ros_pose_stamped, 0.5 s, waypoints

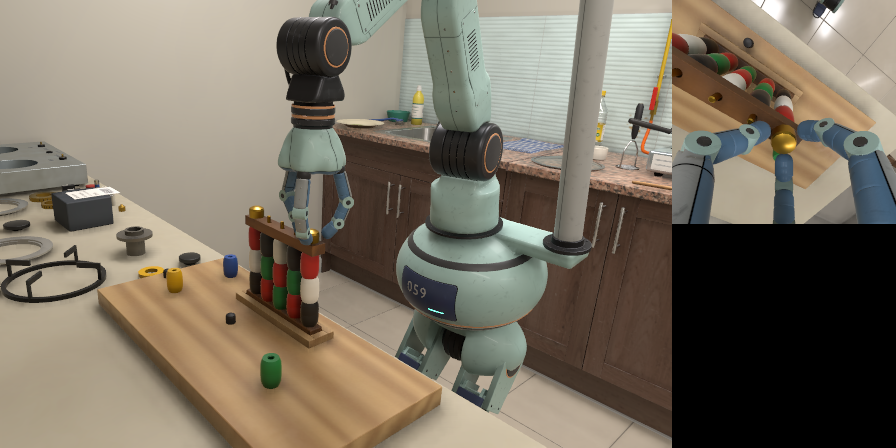R 449 72 203, 0 1 -100, -7 100 1, 30, tips 0 -23 146, 20 11 146, -20 11 146. Base. Camera 908 625 450, -64 -70 -31, -74 67 4
pose: {position: {x: 0.4488, y: 0.0718, z: 0.2030}, orientation: {x: 0.033, y: -0.999, z: -0.003, w: 0.002}}
gripper: {position: 0.0297}
thumb: {thumb_x: 0.0000, thumb_y: -0.0228, thumb_z: 0.1463}
index: {index_x: 0.0202, index_y: 0.0111, index_z: 0.1464}
middle: {middle_x: -0.0197, middle_y: 0.0114, middle_z: 0.1462}
base: {forward: 0.0000, left: 0.0000, turn_left: 0.000}

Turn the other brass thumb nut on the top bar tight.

pose: {position: {x: 0.4478, y: 0.0719, z: 0.2030}, orientation: {x: 0.013, y: -1.000, z: -0.003, w: 0.002}}
gripper: {position: 0.0198}
thumb: {thumb_x: 0.0000, thumb_y: -0.0189, thumb_z: 0.1463}
index: {index_x: 0.0123, index_y: 0.0073, index_z: 0.1456}
middle: {middle_x: -0.0162, middle_y: 0.0092, middle_z: 0.1463}
base: {forward: -0.0001, left: 0.0000, turn_left: 0.000}
